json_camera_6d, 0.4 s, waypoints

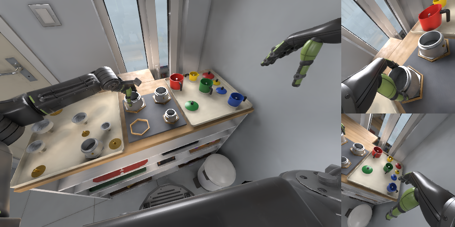R 334 -129 348, 0 64 77, -20 -75 62, 96, tips 15 -12 123, 21 106 124, 4 106 125, -13 107 122, -28 104 102. L -210 -85 626, 1 62 78, -2 78 -62, 84, tips 15 0 125, 24 -99 126, 6 -98 126, -10 -42 56, -22 -41 51. Base. Camera 500, 0 -64 -77
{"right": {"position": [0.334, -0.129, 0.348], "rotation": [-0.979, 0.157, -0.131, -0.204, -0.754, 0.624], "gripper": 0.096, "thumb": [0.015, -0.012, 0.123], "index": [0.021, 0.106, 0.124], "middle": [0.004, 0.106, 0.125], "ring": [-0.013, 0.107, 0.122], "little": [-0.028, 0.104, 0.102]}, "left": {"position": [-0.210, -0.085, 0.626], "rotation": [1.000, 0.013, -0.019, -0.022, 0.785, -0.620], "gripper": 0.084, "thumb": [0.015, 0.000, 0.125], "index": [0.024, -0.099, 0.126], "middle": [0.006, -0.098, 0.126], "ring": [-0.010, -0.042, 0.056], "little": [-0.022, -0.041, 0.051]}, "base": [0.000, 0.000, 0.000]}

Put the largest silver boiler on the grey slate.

{"right": {"position": [0.334, -0.129, 0.348], "rotation": [-0.979, 0.157, -0.130, -0.204, -0.754, 0.624], "gripper": 0.096, "thumb": [0.015, -0.012, 0.123], "index": [0.021, 0.106, 0.124], "middle": [0.004, 0.106, 0.125], "ring": [-0.013, 0.107, 0.122], "little": [-0.028, 0.104, 0.102]}, "left": {"position": [-0.211, -0.087, 0.623], "rotation": [1.000, 0.010, -0.016, -0.018, 0.784, -0.620], "gripper": 0.091, "thumb": [0.015, 0.004, 0.125], "index": [0.024, -0.101, 0.125], "middle": [0.006, -0.102, 0.126], "ring": [-0.010, -0.042, 0.056], "little": [-0.021, -0.041, 0.051]}, "base": [0.000, 0.000, 0.000]}
